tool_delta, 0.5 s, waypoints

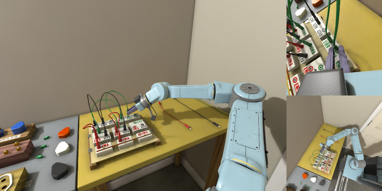R -84 347 579, -83 56 2, 3 0 100, 10. Camera 426, -2 41 91, 100 4 0

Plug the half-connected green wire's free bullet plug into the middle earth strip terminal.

R483500512500500500490
